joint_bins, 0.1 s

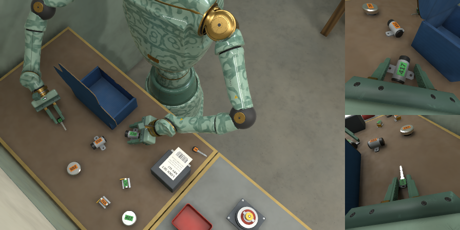R joints 75 39 -113 58 -18 45 -121, 571 -211 16, 27 76 -59, 94 -35 -1, 22. L joints 60 49 -98 105 37 -16 -150, 448 95 21, 40 -68 -62, -86 -51 0, 63. Torso joints 366. Base. Camera 758 511 1324, -34 -23 -91, -56 83 0

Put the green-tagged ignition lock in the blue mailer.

128 128 128 128 128 128 128 0 128 128 128 128 128 128 128 52 128 128 128 128
